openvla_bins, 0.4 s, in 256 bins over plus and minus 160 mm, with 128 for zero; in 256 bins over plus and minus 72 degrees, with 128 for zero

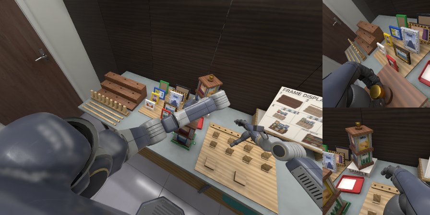R 377 135 663, -51 33 80, 49 -66 58, 96, tips 15 -31 112, 21 124 112, 4 125 113, -13 125 109, -29 120 90. L 169 40 734, 0 66 75, 71 53 -46, 14, tips 15 -32 124, 24 -63 125, 6 -59 124, -10 -43 56, -22 -41 51. Base. Head 30 48. Camera 874, 0 -66 -75

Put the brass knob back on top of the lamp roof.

128 128 128 128 128 128 255 128 128 128 128 128 128 128 128 128 128 128 128 128 128 128 127 128 128 128 156 159 1 127 130 129 128 127 128 129 127 128 128 128 128 128 128 128 128 128 128 128 128
